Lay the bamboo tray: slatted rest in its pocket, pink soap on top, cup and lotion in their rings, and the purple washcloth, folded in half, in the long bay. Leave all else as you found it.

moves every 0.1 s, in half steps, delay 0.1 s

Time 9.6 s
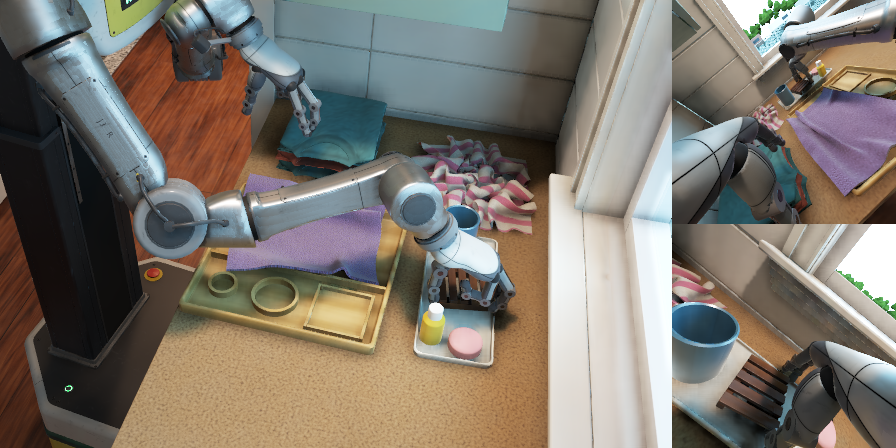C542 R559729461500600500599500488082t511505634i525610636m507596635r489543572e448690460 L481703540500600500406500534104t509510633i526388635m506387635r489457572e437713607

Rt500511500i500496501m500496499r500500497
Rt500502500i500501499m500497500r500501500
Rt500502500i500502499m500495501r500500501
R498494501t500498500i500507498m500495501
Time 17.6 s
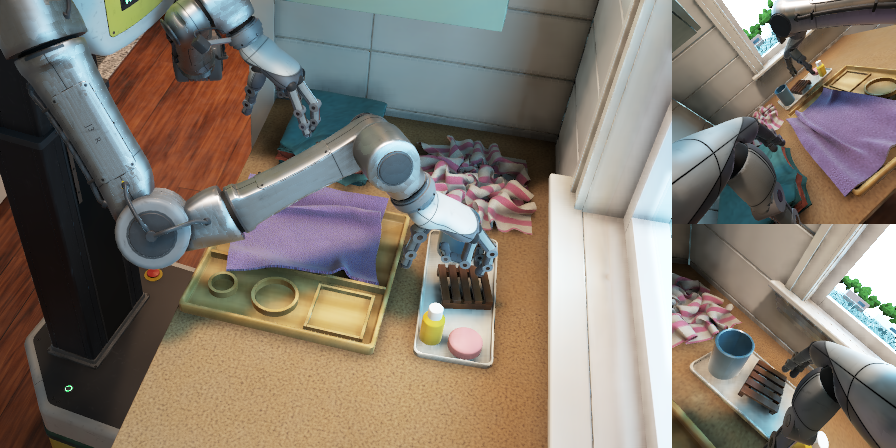C542 R554714467499600500600501496098t509494634i525608636m507608636r489543572e448689457 L481703540500600500406500534104t509510633i526388635m506387635r489457572e437713607

R536516513500494496500
R513516505
hold
hold
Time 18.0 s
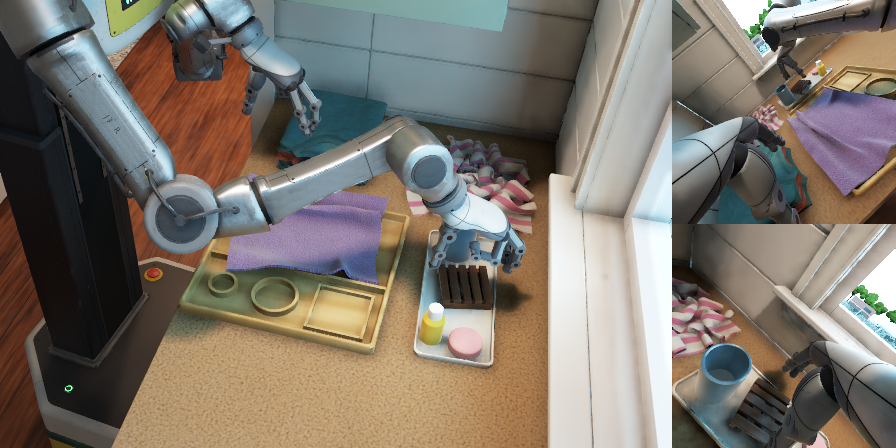C542 R561717469500600500600500500098t509494634i525608636m507608636r489543572e452687459 L481703540500600500406500534104t509510633i526388635m506387635r489457572e437713607

hold
R499514503
R499530503t500501500m500499500
R498540501499500498500t501504500i500496500m500496500
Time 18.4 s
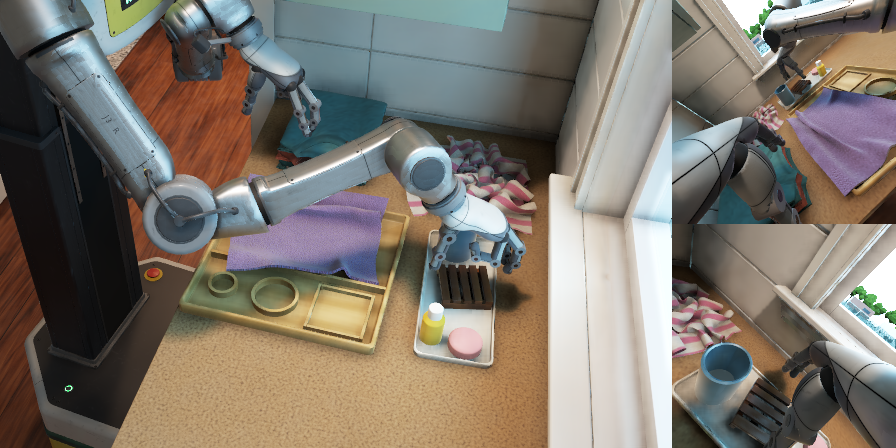C542 R561718470500600500600500500098t509494634i525608636m507608636r489543572e451688459 L481703540500600500406500534104t509510633i526388635m506387635r489457572e437713607

R498540501
R498536501t501503500m500496500
R498528501499500498500t501503500i500497500m500496500
R498516501t501504500m500496500
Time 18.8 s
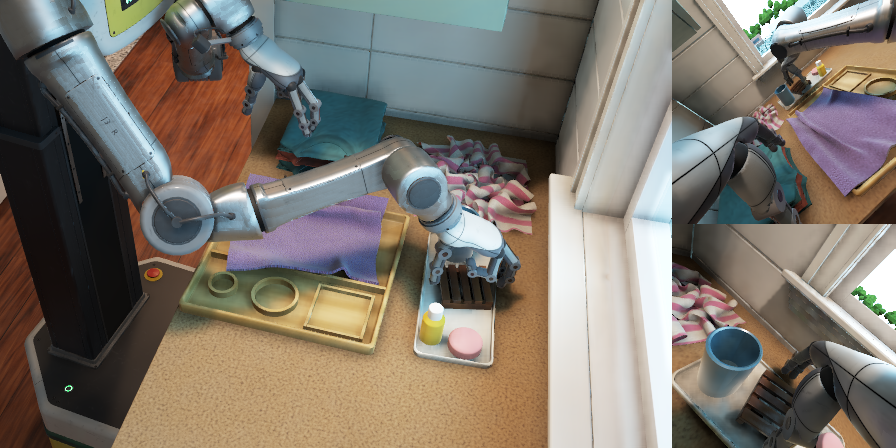C542 R561727470501600500600499500089t510498634i525604636m507604636r489543572e449690461 L481703540500600500406500534104t509510633i526388635m506387635r489457572e437713607

Ri500497500m500495500
Rt501503500i500497500m500495500
Rt501504500m500495500
Ri500497500m500495500
